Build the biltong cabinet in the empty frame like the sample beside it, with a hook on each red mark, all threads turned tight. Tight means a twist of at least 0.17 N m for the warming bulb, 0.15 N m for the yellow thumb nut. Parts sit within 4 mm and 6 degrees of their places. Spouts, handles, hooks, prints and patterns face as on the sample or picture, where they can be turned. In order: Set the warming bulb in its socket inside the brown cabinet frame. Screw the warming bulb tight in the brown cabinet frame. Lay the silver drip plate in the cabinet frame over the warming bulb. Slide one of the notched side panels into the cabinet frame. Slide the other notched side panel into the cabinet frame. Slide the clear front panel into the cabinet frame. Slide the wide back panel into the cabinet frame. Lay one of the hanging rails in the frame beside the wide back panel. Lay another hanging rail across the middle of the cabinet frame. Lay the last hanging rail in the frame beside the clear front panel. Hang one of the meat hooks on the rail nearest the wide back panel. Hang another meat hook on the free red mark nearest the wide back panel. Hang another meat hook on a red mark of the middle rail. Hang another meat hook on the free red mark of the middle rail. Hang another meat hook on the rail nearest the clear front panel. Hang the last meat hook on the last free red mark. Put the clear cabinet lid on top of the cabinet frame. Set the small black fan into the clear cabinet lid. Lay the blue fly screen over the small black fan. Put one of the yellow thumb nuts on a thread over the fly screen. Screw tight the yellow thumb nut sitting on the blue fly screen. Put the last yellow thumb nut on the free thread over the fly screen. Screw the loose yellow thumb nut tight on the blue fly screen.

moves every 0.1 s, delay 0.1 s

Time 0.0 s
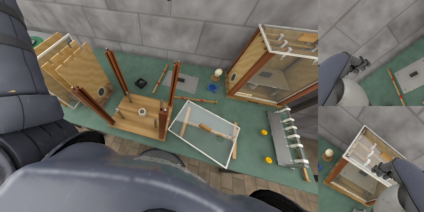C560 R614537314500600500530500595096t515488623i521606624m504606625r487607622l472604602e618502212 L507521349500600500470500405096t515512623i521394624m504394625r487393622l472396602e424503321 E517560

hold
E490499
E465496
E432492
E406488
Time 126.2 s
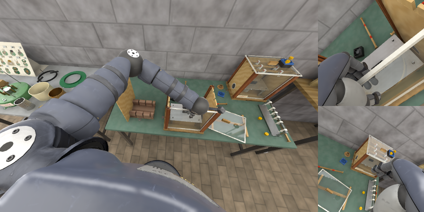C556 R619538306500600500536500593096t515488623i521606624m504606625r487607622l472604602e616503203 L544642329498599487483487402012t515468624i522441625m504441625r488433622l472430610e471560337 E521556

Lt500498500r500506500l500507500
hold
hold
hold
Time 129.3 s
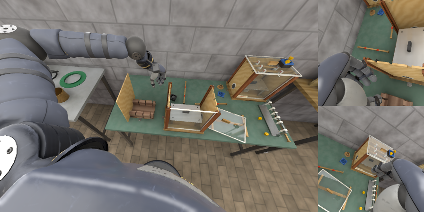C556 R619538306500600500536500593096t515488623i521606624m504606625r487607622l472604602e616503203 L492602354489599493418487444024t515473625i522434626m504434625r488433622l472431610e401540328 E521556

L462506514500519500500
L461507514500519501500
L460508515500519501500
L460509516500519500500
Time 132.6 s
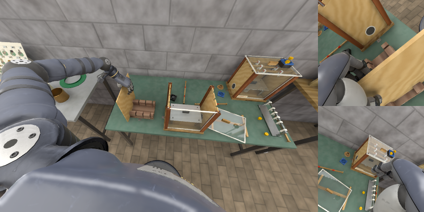C556 R619538306500600500536500593096t515488623i521606624m504606625r487607622l472604602e616503203 L438644376487599502403486518024t515473625i522434626m504434625r488433622l472431610e390559320 E521556

Li499513497m500514496
Li499514497m500514496
Lt501494499i499511496m500509496
Lt501491498i499514494m501511495
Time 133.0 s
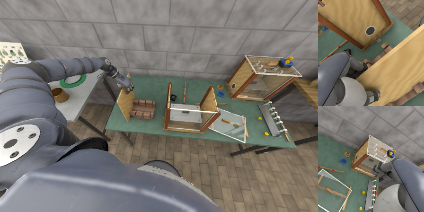C556 R619538306500600500536500593096t515488623i521606624m504606625r487607622l472604602e616503203 L438644376486599502403486518003t516463625i521446624m504447622r488426622l472424610e390559320 E521556

Lt501487496i499516493m501513493
Lt501481494i499516492m501514492
Lt501474491i498516491m500513492
Lt501469489i498516491m500512492
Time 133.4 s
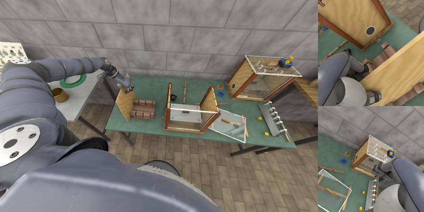C556 R619538306500600500536500593096t515488623i521606624m504606625r487607622l472604602e616503203 L438644376486599502403486518000t516467626i521451622m505452620r488425622l472424610e390559320 E521556

Lt501466487i499516491m501511492
hold
hold
L500492500
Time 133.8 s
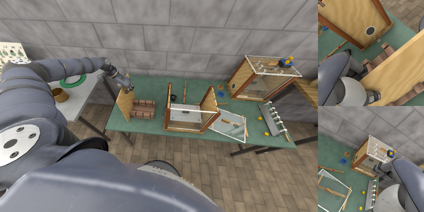C556 R619538306500600500536500593096t515488623i521606624m504606625r487607622l472604602e616503203 L438644376486599502403486518000t515466626i520451622m503452620r488425622l472424610e390559320 E521556

L500482500
L500473500
L500467499
L501463500500499500500
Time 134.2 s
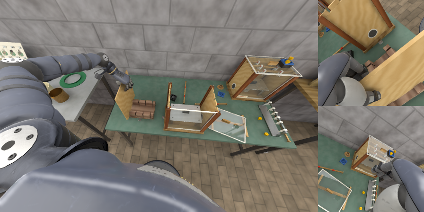C556 R619538305500600500536500593096t515488623i521606624m504606625r487607622l472604602e616503203 L438636376487599502403486518000t515466626i520451622m503452620r488425622l472424610e389556318 E521556

L501461500500497500500
L504456499500493500500
Re500501500 L508451498500491501500t498487495i501504498m501500500e492485492
L514449497500488501500t499482492i501506496m501499499e495484494
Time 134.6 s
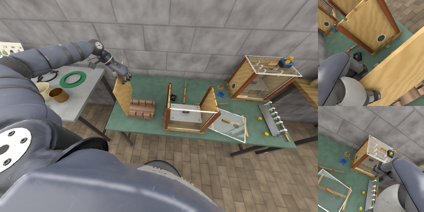C556 R619538305500600500536500593096t515488623i521606624m504606625r487607622l472604602e616503203 L439618376486599502402486511000t515466626i520450623m503452620r488425622l472424610e385552315 E521556

L519449496500487500500t498481491
L524451495500485500500t499477489i500510494m502503497
L527453495500484500500t501472487i499513493m501507496
L531456495500483500500t503468486i498514493m500512495
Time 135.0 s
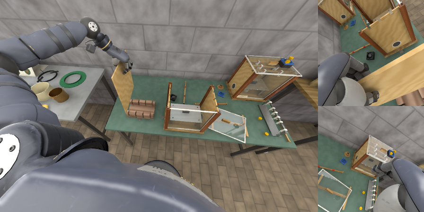C556 R619538306500600500536500593096t515488623i521606624m504606625r487607622l472604602e616503203 L448597374486599499401486490000t513464624i523450622m505447621r488425622l472424610e383546313 E521556

L534458494500482500500
L536461494499482500500t501492499i497502500m500508497e511482509
L537463494499482500500t504488498i500506498m504511494e515478511
L539465494500481500500t506482496i501510497m503513492
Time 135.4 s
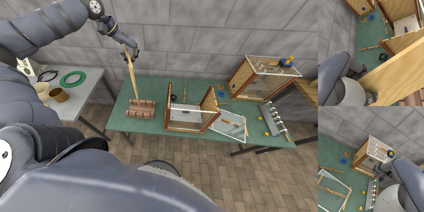C556 R619538305500600500536500593096t515488623i521606624m504606625r487607622l472604602e616503203 L462579372487599495407486465001t511465625i520449623m503449622r487425622l472424610e387540315 E521556

L540467495500481500500t507475493i500512495m500514491
L541471497500481500500t508469489i500514493m499515490
L543475499500481499500t508466486m499514489
L546481501500481499500
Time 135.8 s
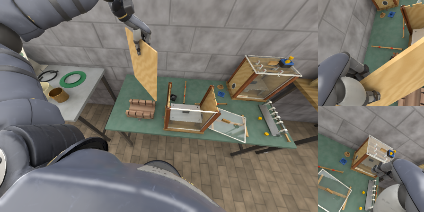C556 R619537306500600500536500593096t515488623i521606624m504606625r487607622l472604602e616503203 L480566370488599492421486441000t514466626i521451623m506451621r487425622l472424610e396531322 E521556

L549486503500481500500e540475516
L551490504500481500500t502488495i502504497m499500500e546475515
L552493505500481500500t501486493e548479513
L552495505500482500500m499501500e553483512
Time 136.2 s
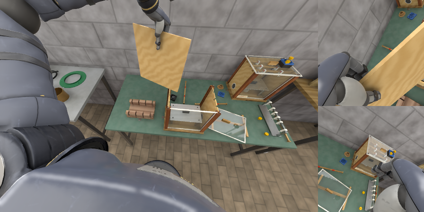C556 R619538305500600500536500593096t515488623i521606624m504606625r487607622l472604602e616503203 L501561371491599489440486421001t515466626i521449623m504451620r487425622l472424610e413521328 E521556

L553496506501482500500t502480490i499510494m500503499e556485509
L553497507501483500500t502474488i498513492m501506497e559488506
L552498507500484500500t503469487i497515492m502508495e560492502
L552499507500486499500e561497499
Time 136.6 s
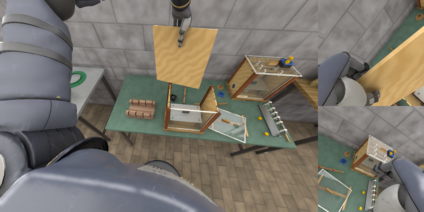C556 R619538305500600500536500593096t515488623i521606624m504606625r487607622l472604602e616503203 L524560374494599487462486408000t515464624i524450622m504449622r487425622l472424610e437514332 E521556

L551501506501488499500i497504500m501504498e560501496
L545504505501490500500i496507499m499508496e554505494
L536506505501492500500i496509498m499512494e545508494
L522509503500495500500i496514494m500515491e529508496
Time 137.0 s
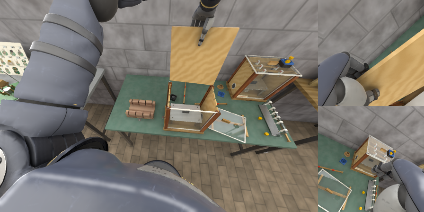C556 R619538305500600500536500593096t515488623i521606624m504606625r487607622l472604602e616503203 L545561377496599486479486403000t515461624i523445625m504446623r487425622l472424610e462514331 E521556

L511509502500497499500i497517492m503515490
L503506501m503515489
hold
hold
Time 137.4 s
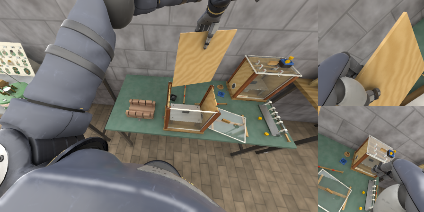C556 R619538305500600500536500593096t515488623i521606624m504606625r487607622l472604602e616503203 L550564377498599486482486403000t518461624i516445625m504451620r487425622l472424610e471518330 E521556

hold
hold
hold
L500499499501503500500
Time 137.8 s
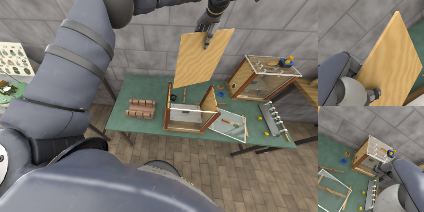C556 R619538306500600500536500593096t515488623i521606624m504606625r487607622l472604602e616503203 L550564377498599486482486403000t519461624i516445625m504451620r487425622l472424610e471517330 E521556

L499499499501506499500
L499500499502510499500
L499501498502513498500
L500501498503516498500
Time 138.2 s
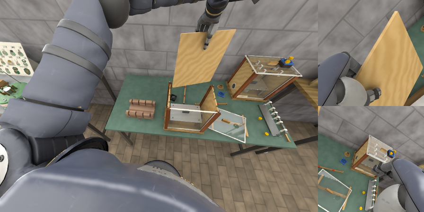C556 R619538305500600500536500593096t515488623i521606624m504606625r487607622l472604602e616503203 L550565377497599489471489405000t519461624i516445625m504451620r487425622l472424610e468518331 E521556

L499501498503517498500
L499501498503516498500
L499501499502514498500e488503504
L500500499501510498500
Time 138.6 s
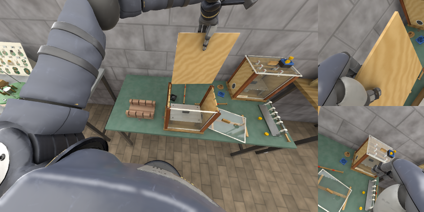C556 R619538305500600500536500593096t515488623i521606624m504606625r487607622l472604602e616503203 L550565377498600494449494414000t519461624i516445625m504451620r488425622l472424610e462520333 E521556

L500500499501506499500
L500499499501503499500
hold
hold
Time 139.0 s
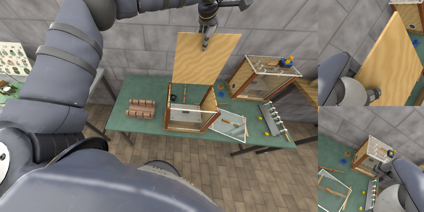C556 R619538305500600500536500593096t515488623i521606624m504606625r487607622l472604602e616503203 L550566377499600495442496418000t519461624i516445625m504451620r488425622l472424610e459520334 E521556

hold
hold
L499504499501501500500
L499509499502502501500
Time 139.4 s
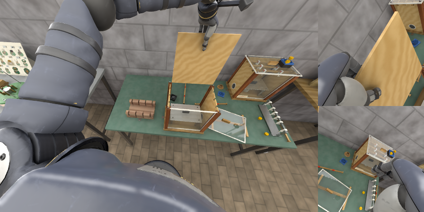C556 R619538305500600500536500593096t515488623i521606624m504606625r487607622l472604602e616503203 L550566377499600496442496418000t519461624i516445625m504452620r488425622l472424610e459520334 E521556

L499507499
hold
hold
hold
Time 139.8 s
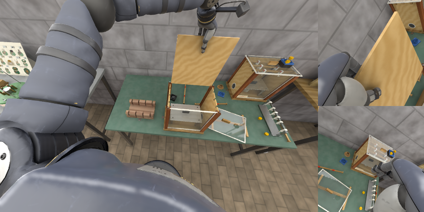C556 R619538305500600500536500593096t515488623i521606624m504606625r487607622l472604602e616503203 L549568376499600497441497419000t519461624i516445625m504452620r488425622l472424610e458521335 E521556

hold
L500499500500501500500
L500500500
hold
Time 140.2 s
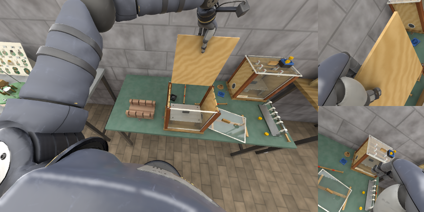C556 R619538306500600500536500593096t515488623i521606624m504606625r487607622l472604602e616503203 L550568377498600497440497420000t519461624i516445625m504452620r487425622l472424610e458521335 E521556

L500501500
L500501500
L500502499
L500502499
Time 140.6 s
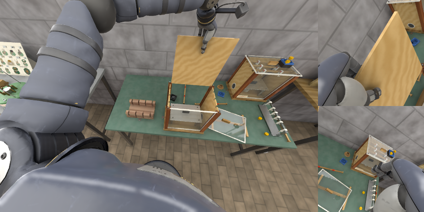C556 R619538305500600500536500593096t515488623i521606624m504606625r487607622l472604602e616503203 L550569377498600497440497420000t519461624i516445625m504452620r487425622l472424610e458522335 E521556

L499502499
L499502500
L500503500
L500503500
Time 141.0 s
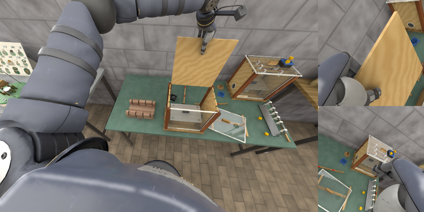C556 R619538305500600500536500593096t515488623i521606624m504606625r487607622l472604602e616503203 L550571377498600497440497420000t519461624i516445625m504452620r487425622l472424610e458522335 E521556

L500503499
L499503499
L499504500
L500503500
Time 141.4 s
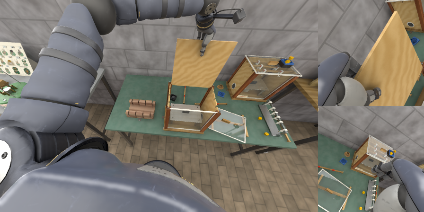C556 R619538305500600500536500593096t515488623i521606624m504606625r487607622l472604602e616503203 L549572376498600497440497420000t519461624i516445625m504452620r487425622l472424610e458523335 E521556

L500502500
hold
hold
hold
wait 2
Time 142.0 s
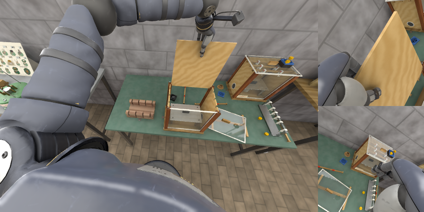C556 R619538305500600500536500593096t515488623i521606624m504606625r487607622l472604602e616503203 L550573377498600497440497420000t519461624i516445625m504452620r487425622l472424610e458524336 E521556

L499498499
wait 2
L500499499
hold
L500501499
L500507499
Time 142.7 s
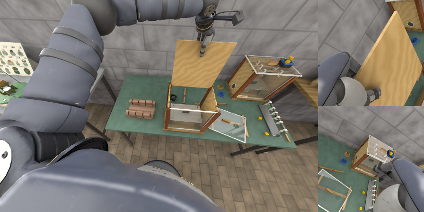C556 R619538305500600500536500593096t515488623i521606624m504606625r487607622l472604602e616503203 L550573376498600497440497420000t519461624i516445625m504452620r488425622l472424610e458524336 E521556

L499516500e500504502
L499527500e500509503
L500535500e500514504
L500541500e501518505
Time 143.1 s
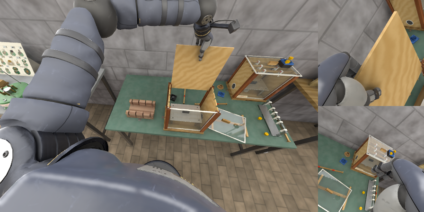C556 R619538306500600500536500593096t515488623i521606624m504606625r487607622l472604602e616503203 L549580376498600497440497420000t519461624i516445625m504452620r488425622l472424610e458526337 E521556

L499543500e501519505
L499544500e502519504
L500544500e505522504
L500543499e504522503
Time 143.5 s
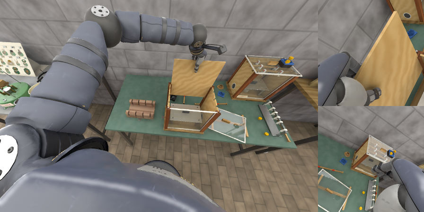C556 R619538305500600500536500593096t515488623i521606624m504606625r487607622l472604602e616503203 L549599376498600497440496420000t519461624i516445625m504452620r488425622l472424610e458534338 E521556

L500544499e505522502
L500543500500500499500e506524502
L500543500e507524501
L500542500e508523500
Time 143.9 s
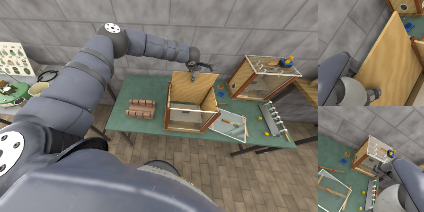C556 R619538305500600500536500593096t515488623i521606624m504606625r487607622l472604602e616503203 L550618376499600497440496420000t519461624i516446625m504452619r488425622l472424610e461544340 E521556

L500539500e508524499
L500531499e507520499
L500523499e505515499
L500513500e503509499
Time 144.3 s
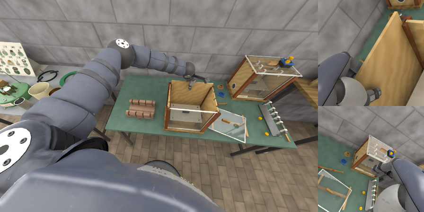C556 R619538305500600500536500593096t515488623i521606624m504606625r487607622l472604602e616503203 L550635376499600496440496420000t519461624i516446625m504452619r488425622l472424610e464554339 E521556

L500508500e502505499
L500506500e502503499
L500506499
hold
